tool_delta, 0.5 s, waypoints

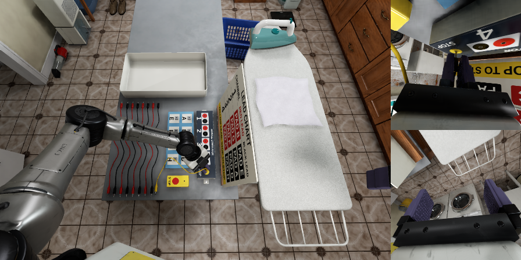R 416 373 19, 0 100 0, 96 0 -30, 94. L 38 775 122, 44 80 -40, 70 -2 71, 11. Head 17 69. Camera 849, 0 93 36, 100 0 0

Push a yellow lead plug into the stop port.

R500500500500500502500 L507500509499501500490 E501500
